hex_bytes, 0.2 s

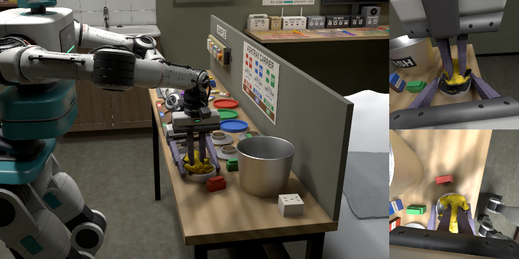R 4 574 1170, 1 100 1, -99 2 -15, 17. L 13 586 1174, 28 50 -82, -95 0 -32, 95. Base. Camera 606, 0 36 93, 100 0 0

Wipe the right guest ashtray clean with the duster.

88A72E803800800800ED8800800800800800800552800800800
